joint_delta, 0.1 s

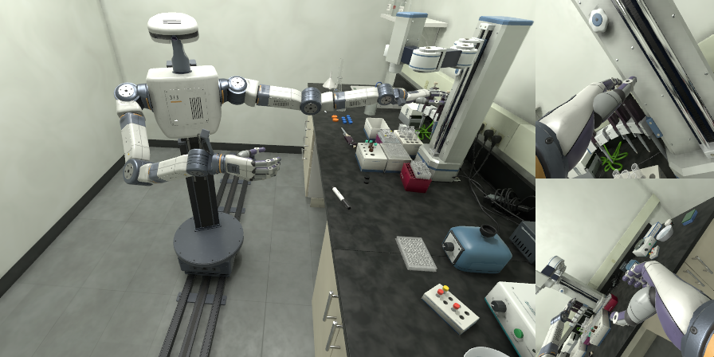R joints 53 -1 -45 78 80 -34 54, 583 231 264, -32 95 0, 95 32 0, 68, tips 15 6 124, 21 88 126, 4 88 125, -12 89 121, -28 91 108. L joints 57 71 9 25 -1 -23 28, 378 1034 258, 24 66 -71, -15 -69 -70, 31, tips 69 -88 87, 32 -130 110, 6 -138 116, -20 -129 112, -46 -111 96. Torso joints 711. Base. Camera 1298 22 705, -78 23 -58, 27 96 1

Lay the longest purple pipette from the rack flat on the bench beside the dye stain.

R500500500500500500500501t500500500i500500500m500500500r500501500l500501500 L478500510516502491508499t500500500i499501500m500500500r500500500l500500499
